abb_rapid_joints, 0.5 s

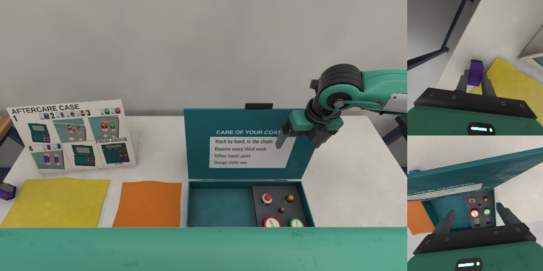R joints 107 62 -116 131 -92 77 -113, 428 -272 324, 1 -1 -100, 1 -100 1, 100. L joints 63 75 -117 54 123 -44 -11, 389 794 40, 1 -1 -100, 40 -92 1, 29. Torso joints 808. Base. Head 0 54. Camera 127 2 789, 58 0 -82, 0 -100 0
T_ROB_R: MoveAbsJ [106.7,62.4,-115.7,131.2,-92.1,77.1,-113.0], vmax, fine, tool0;
T_ROB_R: g_MoveTo 99.8;
T_ROB_L: MoveAbsJ [62.8,75.3,-116.9,53.9,123.1,-44.4,-10.8], vmax, fine, tool0;
T_ROB_L: g_MoveTo 28.8;
Set_torso [808.2];
Set_base [0.0,0.0,0.0];
Set_head [-0.1,54.5];

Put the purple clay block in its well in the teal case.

T_ROB_R: MoveAbsJ [106.7,62.5,-115.7,131.4,-92.1,77.1,-113.0], vmax, fine, tool0;
T_ROB_L: MoveAbsJ [68.3,79.9,-116.5,59.9,116.0,-47.4,-6.3], vmax, fine, tool0;
T_ROB_L: g_MoveTo 21.0;
